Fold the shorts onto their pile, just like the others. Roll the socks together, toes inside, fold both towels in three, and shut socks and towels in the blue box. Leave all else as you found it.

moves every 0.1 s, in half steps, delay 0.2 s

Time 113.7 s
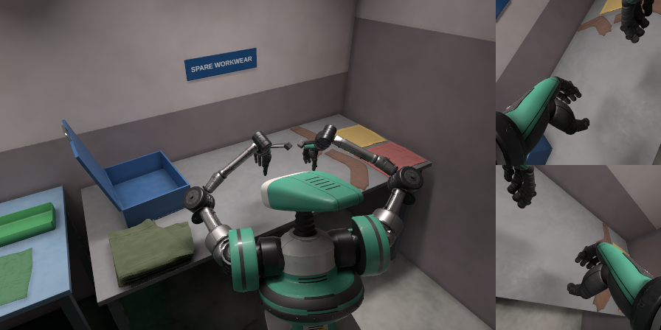C533 R572695555503600500475500597048t515515625i521579626m504578626r487579621l473581609e651680495 L522695551496600501487500401049t515485624i521421625m504421625r487422622l472419609e459692499

B528430465
B528433466
R500498497 B527435467
B526438469
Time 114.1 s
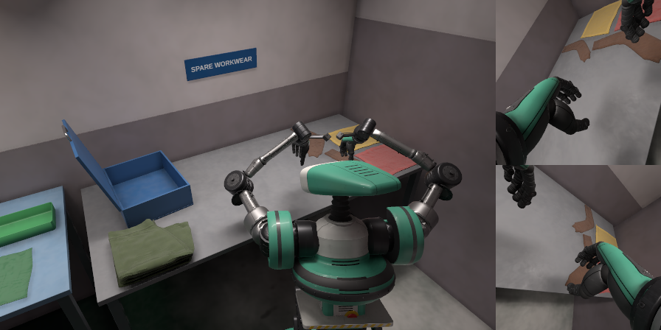C533 R614695565503600500485500599048t515515625i521579626m504578626r487579621l473581609e686680498 L564695566496600501477500403049t515485624i521421625m504421625r487422622l472419609e496692521

B524442471
B523446472
B521449474
B520453476
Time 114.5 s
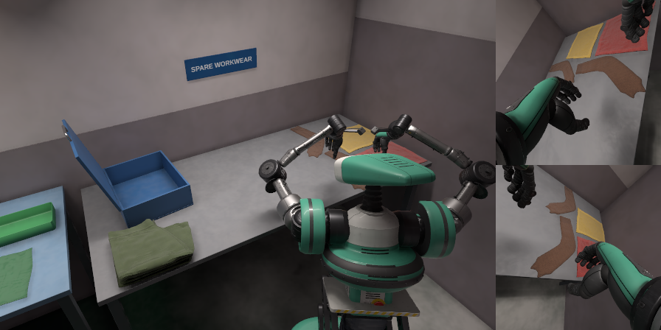C533 R655696571503600500494500600048t515515625i521579626m504578626r487579621l473581609e716680497 L606695577496600501468500405049t515485624i521421625m504421625r487422622l472419609e529692537

B518458479
B516463481
B514468484
B512473486
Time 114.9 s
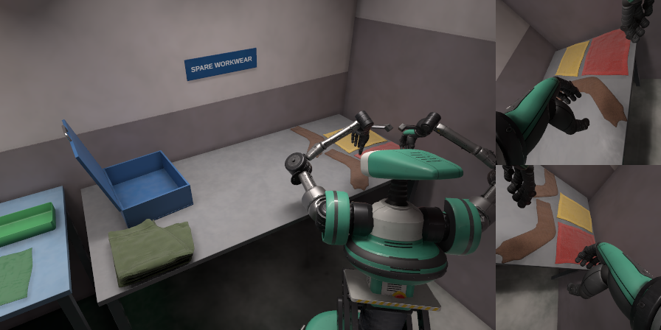C533 R680696573503600500500500600048t515515625i521579626m504578626r487579621l473581609e738680495 L630695581496600502463500407049t515485624i521421625m504421625r487422622l472419609e554692546

B510479489
B507484492
B504489494
hold
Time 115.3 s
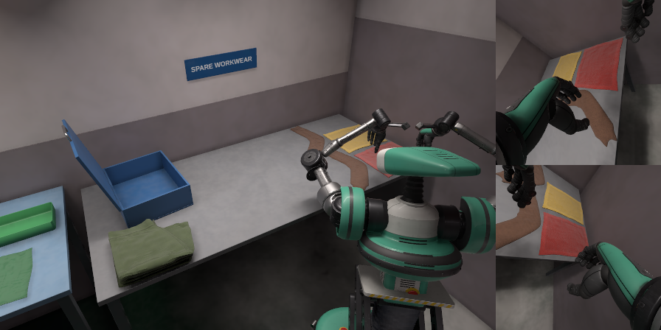C533 R697696573503600500504500600048t515515625i521579626m504578626r487579621l473581609e750680494 L648695583496600502459500409049t515485624i521421625m504421625r487422622l472419609e567692551

hold
hold
hold
hold
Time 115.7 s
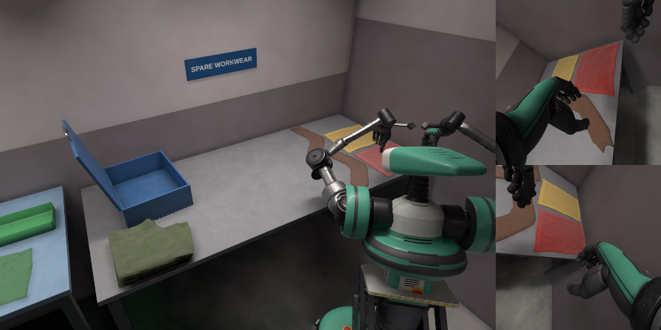C533 R698695573503600500504500600048t515515625i521579626m504578626r487579621l473581609e752680493 L650695583496600502459500409049t515485624i521421625m504421625r487422622l472419609e569692551

hold
hold
hold
L487502512t500499500i500501500m500501500r500501500l501501500
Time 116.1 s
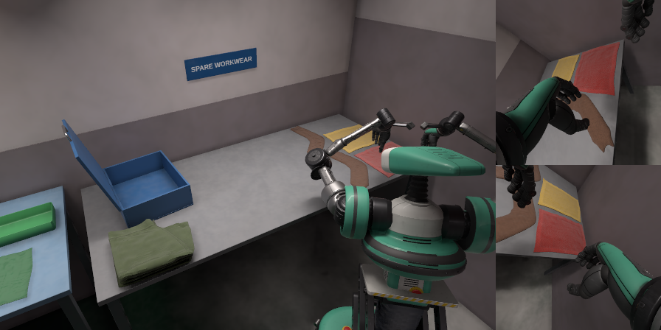C533 R698695573503600500504500600048t515515625i521579626m504578626r487579621l473581609e752680493 L649695583496600502459500409049t515485624i521421625m504421625r487422622l472419609e569692551

L475504527t500495500i500502500
L458506545502498499500t500499500i500501500l500501500
L450510553
L441514562502496499500
